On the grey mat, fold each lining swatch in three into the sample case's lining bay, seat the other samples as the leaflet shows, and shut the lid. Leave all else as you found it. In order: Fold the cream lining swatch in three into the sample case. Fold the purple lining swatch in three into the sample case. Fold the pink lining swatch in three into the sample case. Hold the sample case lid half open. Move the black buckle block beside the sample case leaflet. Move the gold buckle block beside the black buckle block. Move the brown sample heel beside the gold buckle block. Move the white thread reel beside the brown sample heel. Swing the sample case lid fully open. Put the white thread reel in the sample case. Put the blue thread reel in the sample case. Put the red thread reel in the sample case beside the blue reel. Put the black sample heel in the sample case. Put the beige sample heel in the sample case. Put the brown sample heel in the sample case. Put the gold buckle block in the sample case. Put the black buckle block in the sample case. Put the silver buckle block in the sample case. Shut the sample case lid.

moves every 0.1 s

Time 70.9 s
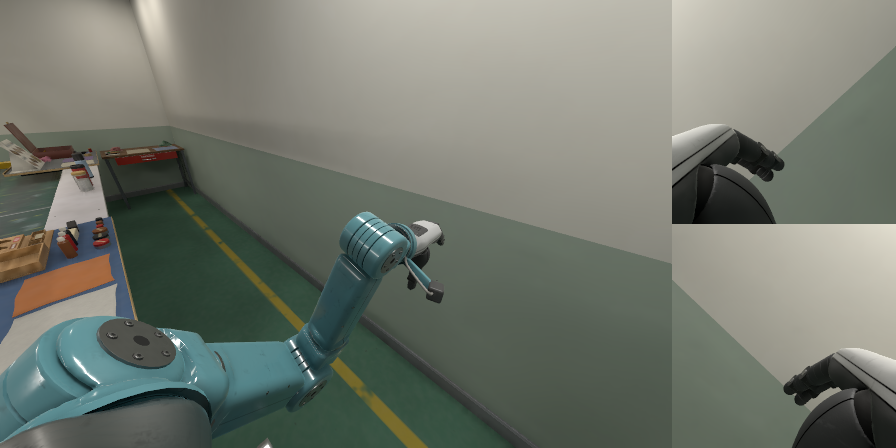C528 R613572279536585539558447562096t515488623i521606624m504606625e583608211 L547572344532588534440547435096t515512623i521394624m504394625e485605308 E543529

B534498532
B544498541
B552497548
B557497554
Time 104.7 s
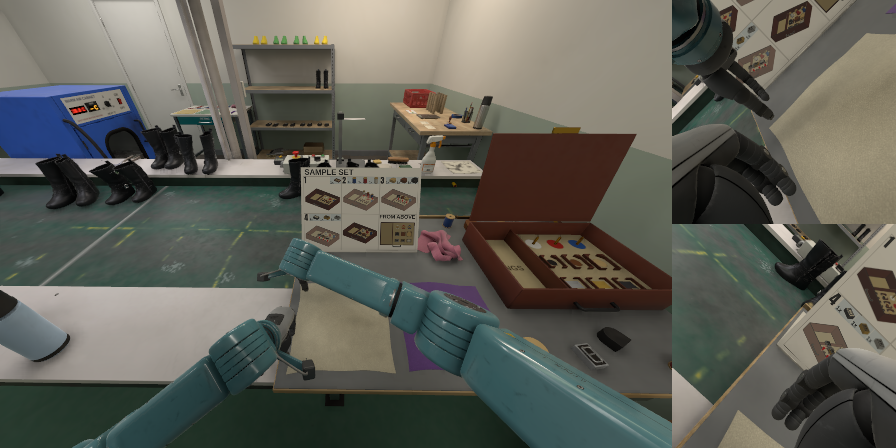C537 R479629354500600500500500600036t515523624i521573625m504575625e545580293 L474630310500600500500500400036t515477624i521427625m504425625e415609253 E500537

R486511499t500496500i500502500e487491501 L503510496t500504500i500499500m500501500
R489509500e489492501 L502509496
R494505500e493496501 L502505498t500504500
R498502500
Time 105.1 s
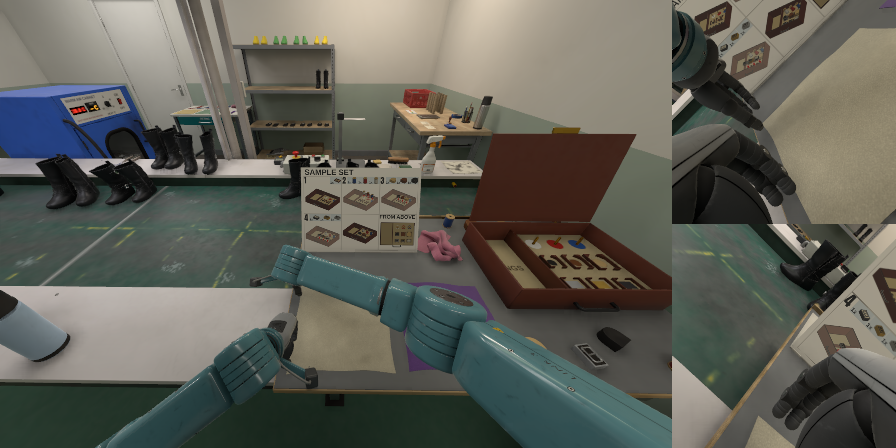C537 R475632354500600500500500600040t515519624i521575625m504575625e540577293 L475633309500600500500500400039t515480624i521426625m504426625e415610250 E500537

L500500500
hold
R500500500499500500500
R501502500 L501502500
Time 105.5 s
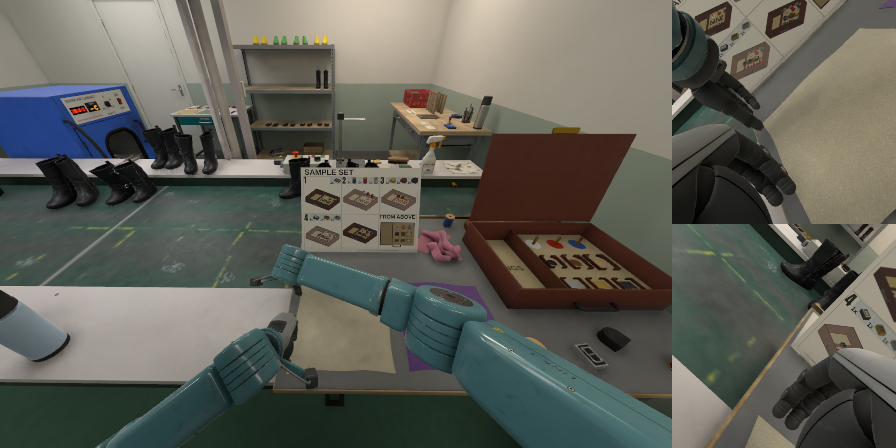C537 R475633354500600500500500600040t515519624i521575625m504575625e540577293 L474633309500600500500500400040t515481624i521426625m504426625e414610250 E500537

R501504500e501498502 L502504500
R502507500e502498502 L503506500
R503508500e502498502 L502508500
R503509499e502499501 L502508499
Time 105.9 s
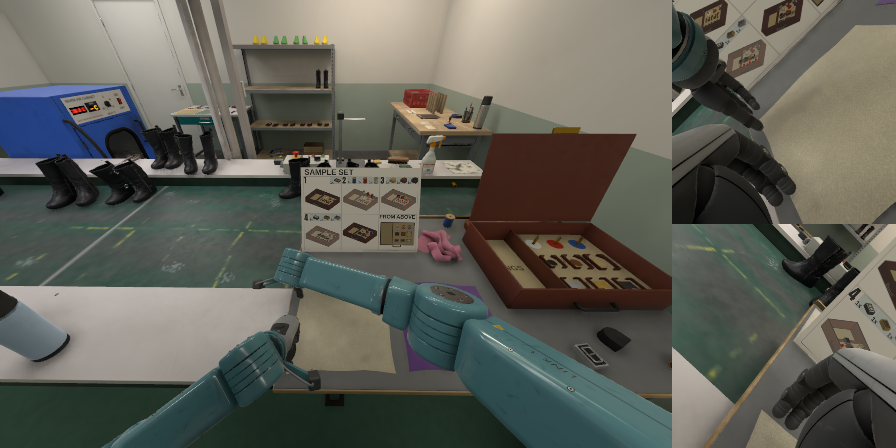C537 R476636354500600500500500600040t515519624i521575625m504575625e540577294 L475636309500600500500500400040t515481624i521426625m504426625e415610250 E500537

R503508500e501499501 L502508499499500500500
R502507500e500499501 L503507500
R502506500e500499501 L503506500
Re500499501
